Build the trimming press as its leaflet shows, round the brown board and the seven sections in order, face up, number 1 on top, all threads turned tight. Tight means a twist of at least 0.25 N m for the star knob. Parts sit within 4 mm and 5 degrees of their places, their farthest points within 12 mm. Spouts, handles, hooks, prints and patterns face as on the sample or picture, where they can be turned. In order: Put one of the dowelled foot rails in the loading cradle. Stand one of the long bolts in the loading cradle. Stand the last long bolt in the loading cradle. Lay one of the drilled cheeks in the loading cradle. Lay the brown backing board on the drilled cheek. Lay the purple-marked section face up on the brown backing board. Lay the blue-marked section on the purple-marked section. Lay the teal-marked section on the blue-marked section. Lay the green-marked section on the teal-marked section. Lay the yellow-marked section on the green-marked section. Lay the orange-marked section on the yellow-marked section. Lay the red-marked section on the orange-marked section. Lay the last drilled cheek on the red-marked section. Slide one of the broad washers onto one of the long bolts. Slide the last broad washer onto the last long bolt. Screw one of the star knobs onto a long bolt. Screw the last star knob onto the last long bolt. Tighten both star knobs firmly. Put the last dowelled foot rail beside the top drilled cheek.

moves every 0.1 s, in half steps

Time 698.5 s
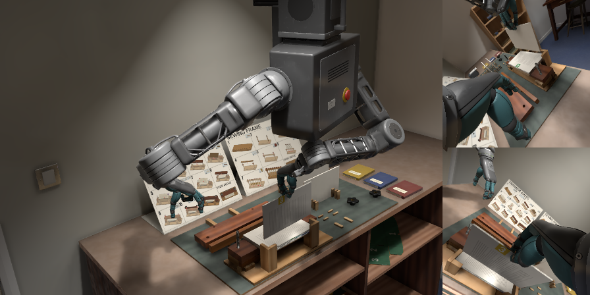C523 R544697607501599512438491578000t515540624i523554626m507553625r490543556e633661636 L456716617501600500405501470086t515504624i524403625m506403625r490460566e452631536

R507516495
R506518497
R504518496
R500514498
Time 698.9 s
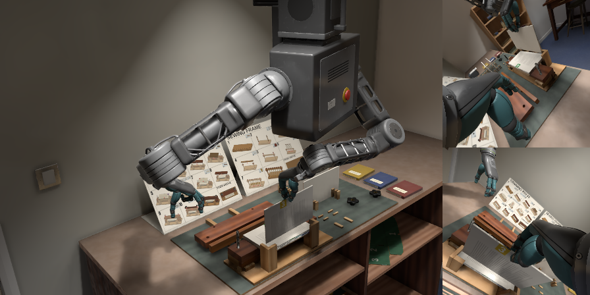C523 R545701606501599512438491578000t515540624i523554626m507553625r490543556e633661636 L456716617501600500405501470086t515504624i524403625m506403625r490460566e452631536

R498510498
R496508498
R494508497500500498500
R496510498
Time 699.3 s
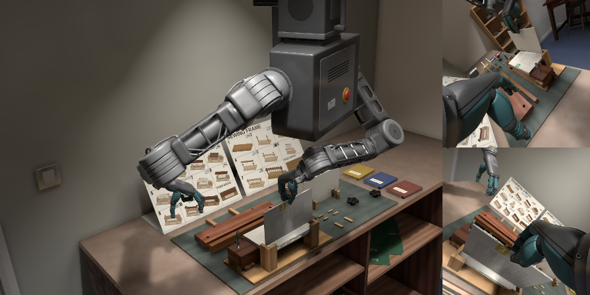C523 R544703606501599512438491578000t515540624i523554626m507553625r490543556e632662636 L456716617501600500405501470086t515504624i524403625m506403625r490460566e452631536

R498514502496500498500
R498514518483500492500
R492512533467502486500
R481516542454502477500
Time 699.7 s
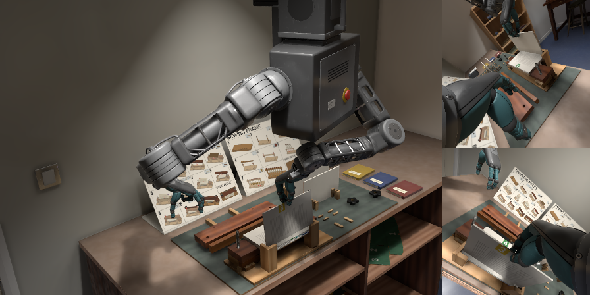C523 R543706609509600497439508579000t515540624i523554626m507553625r490543556e633662637 L456716617501600500405501470086t515504624i524403625m506403625r490460566e452631536

R473524545447502470500
R462530552447502468500e465514486
R457532556455502469500e445526488
R457540556468500478500e438540515
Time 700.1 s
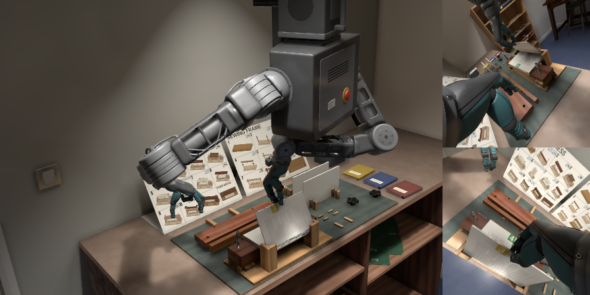C523 R538711618527590467445543572000t515539624i523553626m507553625r490543556e627664635 L456716618501600500405501470086t515504624i524403625m506403625r490460566e452631536

R460546550481500486500e446540530
R465554546489500491500e456530529
R470560537491500493500e462528534
R476566532491500493500e467528547
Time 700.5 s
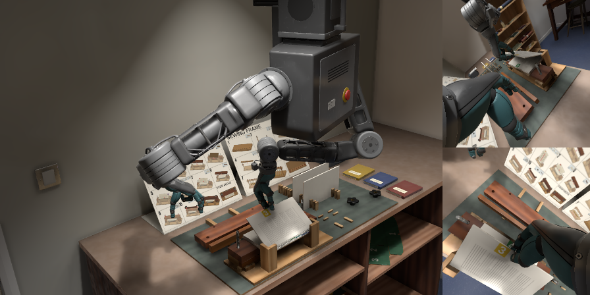C523 R530721626535583457449555566000t515540624i523554626m507554626r490543556e617671641 L456716617501600500405501470086t515504624i524403625m506403625r490460566e452631536

R481566526493500495500e470528555
R486560519493500495500t502516494i498488495m498489494e476522554
R492552513494500495500e480518550
R495538507496500498500t502515495m498487493e487512541
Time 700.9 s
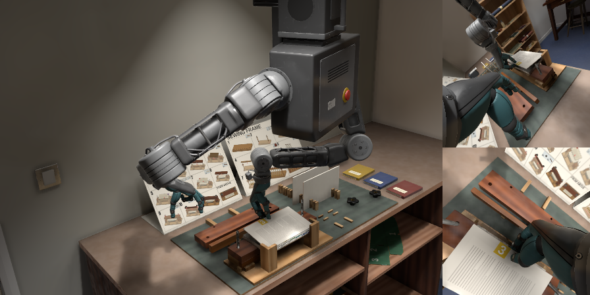C523 R527733630539579453452561563000t515541624i525557627m506556627r490543556e611676652 L456716617501600500405501470086t515504624i524403625m506403625r490460566e452631536

R498524504498500500500e493506529
R500512502e498504516
hold
hold
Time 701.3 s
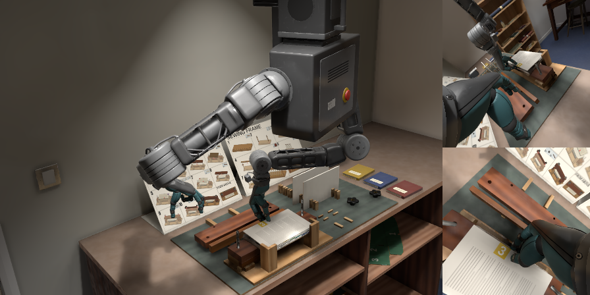C523 R527736631539578451452563561001t514540624i525557627m505556627r490543556e610677656 L456716617501600500405501470086t515504624i524403625m506403625r490460566e452631536

hold
R502502500504500502500t503512496i497489496m501490495e503500508
R502502498506500505500t501504499i499496499m501497498e504502519
R504502498511500509500t500499500i500501500m499501500e509502527
R504502496517500514500t500497500i500503500m499503500
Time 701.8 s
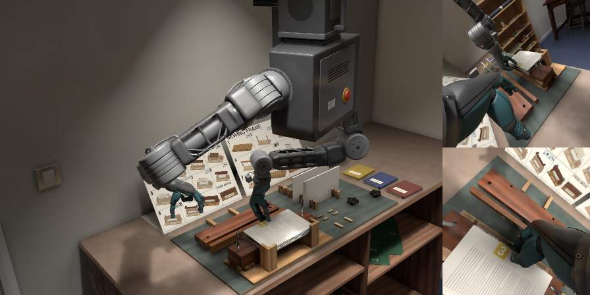C523 R527736631537580454451560563003t514539624i525557627m505557627r490543556e610677659 L456716617501600500405501470086t515504624i524403625m506403625r490460566e452631536

R507502495524500517500t500496500i500506500m499505500
R509502491528500519500t500487500i501513499m500512498r500498504
R509500491528500521500t501485500i500514499m501512498r500497506
R507500493524498519500t501487500i499513499m501510498r500498507
